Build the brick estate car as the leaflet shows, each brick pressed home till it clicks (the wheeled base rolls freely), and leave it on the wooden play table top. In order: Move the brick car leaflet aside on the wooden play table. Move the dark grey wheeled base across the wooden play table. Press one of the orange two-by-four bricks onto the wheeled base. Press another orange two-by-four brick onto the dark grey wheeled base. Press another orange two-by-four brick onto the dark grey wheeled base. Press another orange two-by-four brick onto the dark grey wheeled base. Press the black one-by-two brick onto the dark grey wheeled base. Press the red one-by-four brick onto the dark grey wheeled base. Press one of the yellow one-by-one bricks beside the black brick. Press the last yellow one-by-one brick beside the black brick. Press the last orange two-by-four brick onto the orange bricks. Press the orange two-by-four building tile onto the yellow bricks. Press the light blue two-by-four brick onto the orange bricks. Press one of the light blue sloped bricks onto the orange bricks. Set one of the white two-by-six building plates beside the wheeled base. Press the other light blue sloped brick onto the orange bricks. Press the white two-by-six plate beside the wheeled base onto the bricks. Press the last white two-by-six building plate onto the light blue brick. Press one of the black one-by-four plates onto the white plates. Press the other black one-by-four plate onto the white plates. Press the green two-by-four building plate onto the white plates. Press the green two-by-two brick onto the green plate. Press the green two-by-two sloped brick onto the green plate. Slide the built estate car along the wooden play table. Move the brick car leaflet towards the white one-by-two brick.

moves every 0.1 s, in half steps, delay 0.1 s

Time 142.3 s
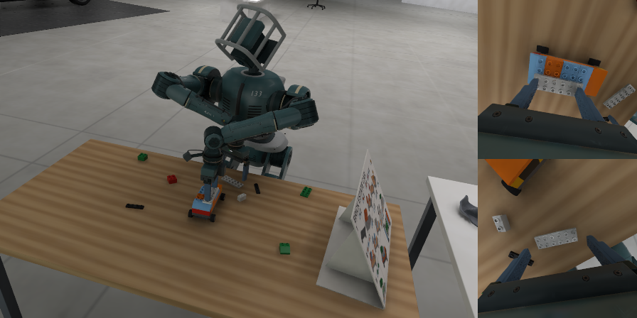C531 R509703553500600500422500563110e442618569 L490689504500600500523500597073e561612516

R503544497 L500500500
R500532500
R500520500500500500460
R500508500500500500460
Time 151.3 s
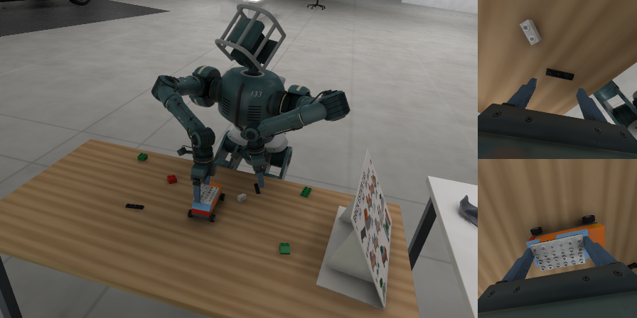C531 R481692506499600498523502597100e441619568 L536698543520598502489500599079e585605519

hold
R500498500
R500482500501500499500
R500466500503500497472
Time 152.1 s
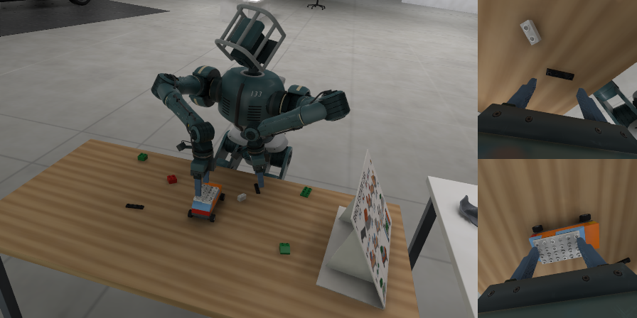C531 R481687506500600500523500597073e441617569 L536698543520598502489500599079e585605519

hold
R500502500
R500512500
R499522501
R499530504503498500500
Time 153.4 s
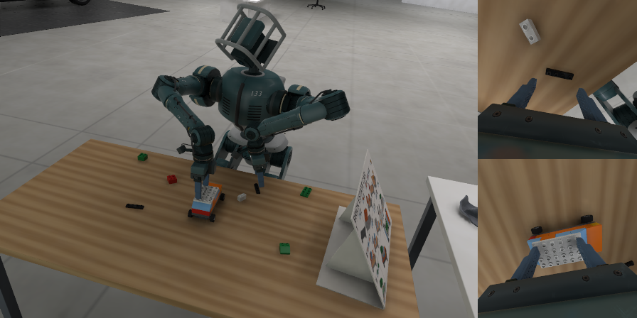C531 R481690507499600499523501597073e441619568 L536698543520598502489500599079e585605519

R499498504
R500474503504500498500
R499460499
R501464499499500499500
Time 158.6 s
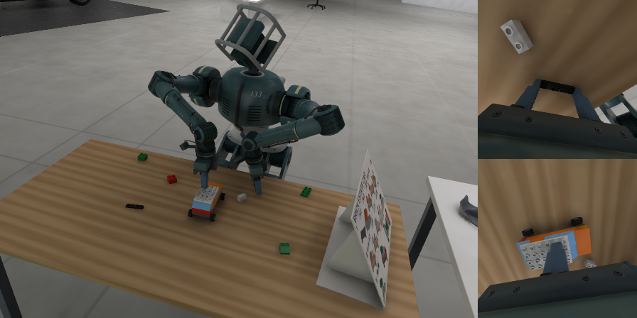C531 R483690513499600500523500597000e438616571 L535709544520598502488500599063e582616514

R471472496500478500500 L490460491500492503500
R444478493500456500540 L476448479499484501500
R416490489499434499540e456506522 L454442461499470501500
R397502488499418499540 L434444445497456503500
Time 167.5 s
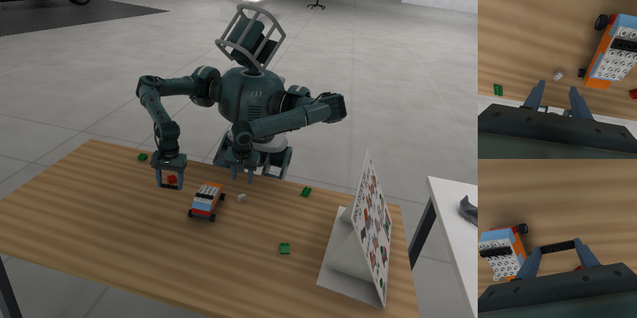C531 R460687509499600499401499517063e428621575 L523680517509597524405501532047e592608519

R627470515500508500500 L623516552508508497500
R604490510500508500500e553486475 L623516552508510497500e618548539
R574514508e542496481 L623516549508510497500e616562548
R537526504501502499500 L620516549507508495500e615574561
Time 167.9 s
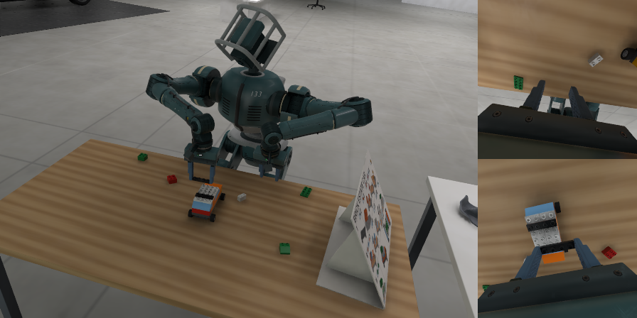C531 R484682511499600499403499522063e439618570 L549683528512595528407501538047e617617528

R513526501 L622516550507508495500
R500518500 L622522550508508497500
L616528548508508497500
R499502499 L593540538507506495500
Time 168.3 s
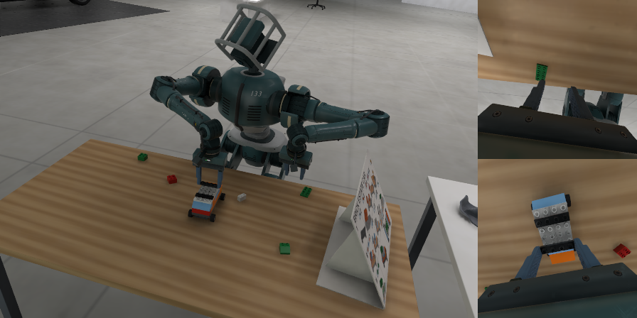C531 R487687512499600500403500523063e439620569 L574687538515593532410500543047e639635547

L562546527504504496500
L532542513503502497500
L512532505
L501520499
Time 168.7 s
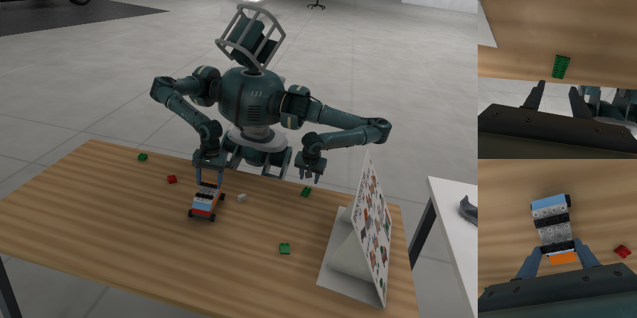C531 R487687512499600499403499523063e439620569 L585696543517592535411500545047e644642556

hold
L500502497
hold
hold
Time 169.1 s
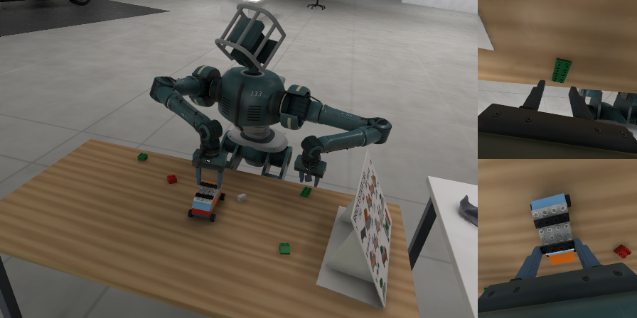C531 R487687512499600500403499523063e439620569 L585697543518592535411500545047e644641555

hold
R500508500499502499500
R499514499
R497516500
R499512499499500501500
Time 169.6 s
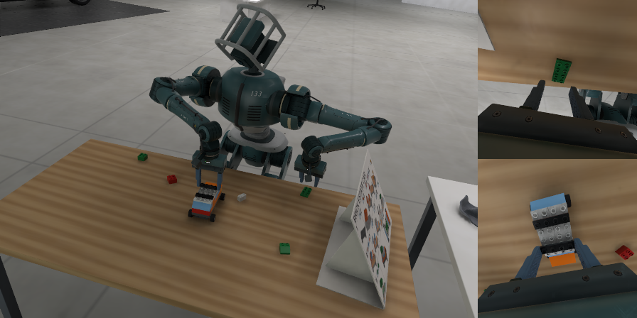C531 R487689512500600499403500523063e439621569 L585697543518592535411500545047e644641555

R500512500
R501514501
R499518501503500500500
R500520503
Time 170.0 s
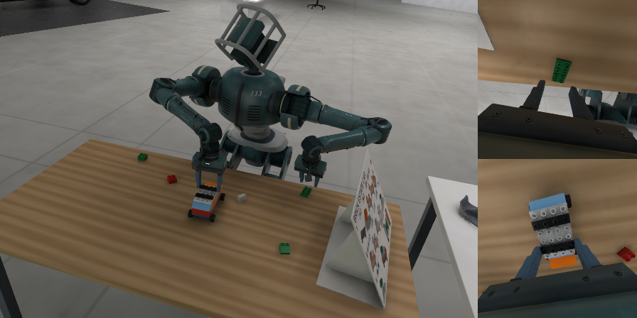C531 R487691512500600498403500523063e439622569 L585697543517592534411500545047e644641555

R499518501
L500500500
R499516501
hold
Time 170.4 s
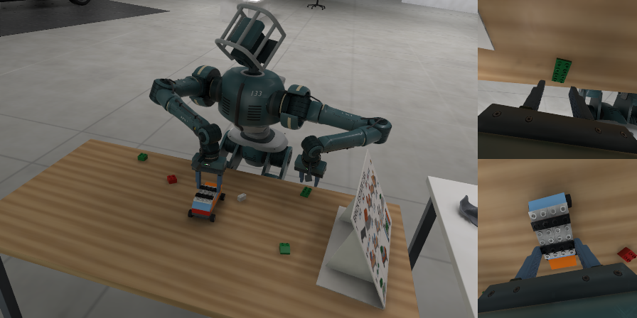C531 R487691512500600499403500523063e439622569 L586697543517592534411500545047e644641555

R499514501 L500504500
R499508501 L500518503
R500502500500500500510 L497532506501500499500
R500500500500500500509 L497542506
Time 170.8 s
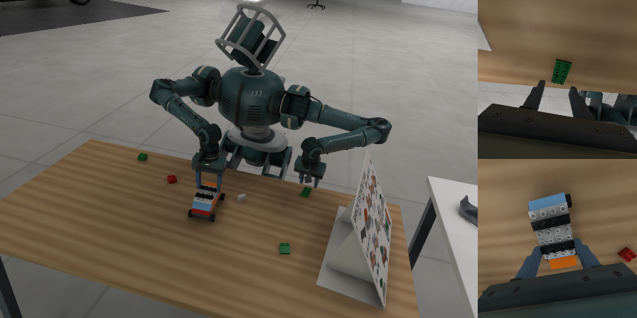C531 R487691512500600499403500523064e439622569 L585701544518592535411500545047e643641555

L500544503
L501534501
L500520500500498500460
L499508499500498500460
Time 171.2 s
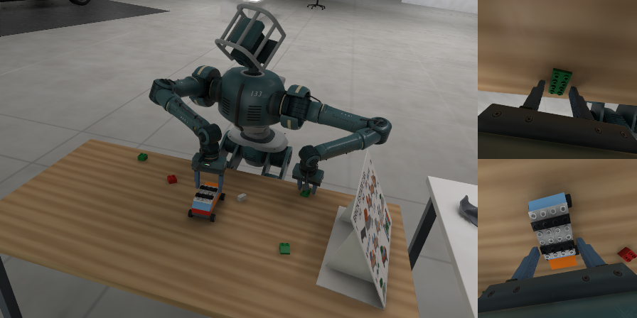C531 R487691512500600499403500523072e439622569 L585708544518592535410501545046e643640553

L499502499500500500460
L500500500500500500463
hold
hold
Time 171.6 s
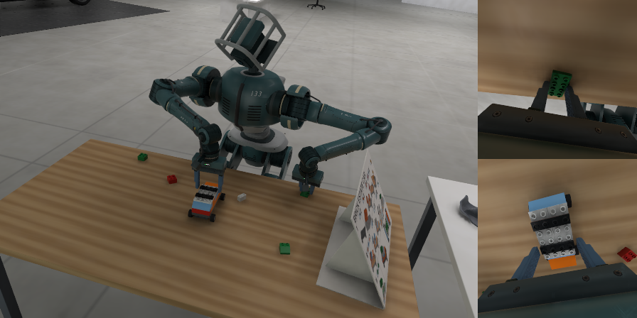C531 R487691512500600499403500523072e439622569 L585708544518592535410501544031e643640553

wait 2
R500488500 L500488500
R496476504 L499472499
R478470521 L491450498
R457472542500500500475 L477434493
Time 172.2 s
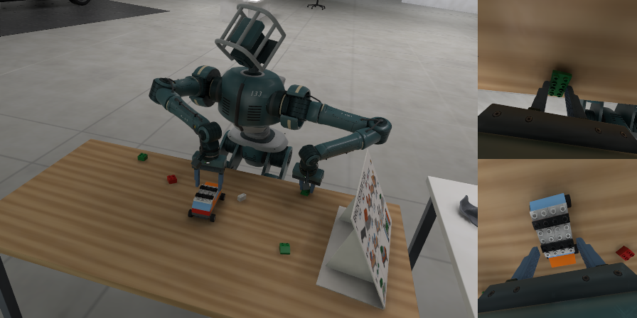C531 R486688512500600499403500523072e436620570 L585704544518592535410500544031e643640554

R434480564500502500500e423472555 L445424480500496500500
R418492582 L416426467500494500500e442450410
R410500591500502500500 L395444459500494500500e418444397
R408504592 L380464457501492501500e399448398
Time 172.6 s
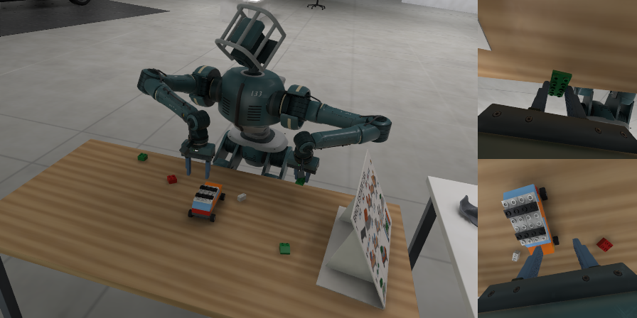C531 R472684527500600498403501524050e418616585 L572689539517592535409501542031e632631537

R408506592501502501500 L374476454501492501500e391448409
R408508592 L374482454499492501500
R407506594501502501500 L374482451499490501500
R407506594501502501500 L374482451499490501500
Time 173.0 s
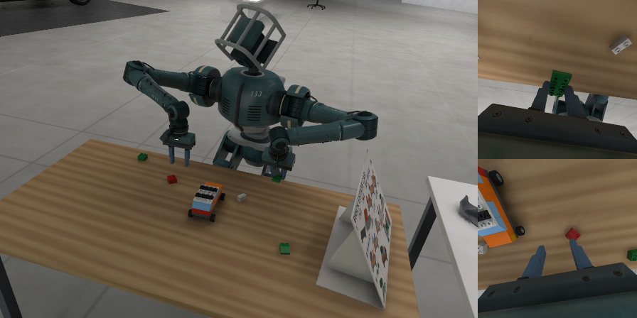C531 R453685547500600498403501526047e402617607 L545684529515592536407501537031e607622520

R407506594503502500500 L373482450499492501500
R408506592503502500500e464524632 L374484451499492501500
R408506592501504501500e478530631 L374484451499490501500
R408508592e490540634 L376486450499490501500
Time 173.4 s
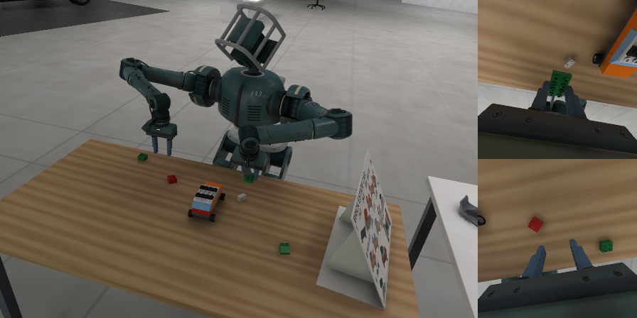C531 R433686566501600499404501527047e394623635 L518679519513592538405500531031e581619513

R408514592e501552636 L374488448499492501500
R411520589503502500500e513554625 L378498450499492501500
R430532572 L404516460497492500500
R453542546 L436534469
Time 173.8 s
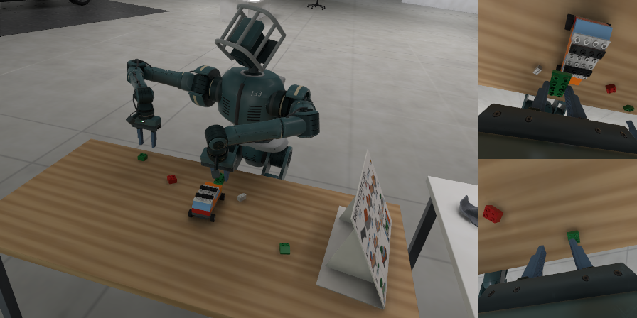C531 R415689585501600499404501529047e396634661 L492678509510592539403500525031e555622515

R477540522 L469538480
R490532508 L492532490
R497518500 L501520496
hold
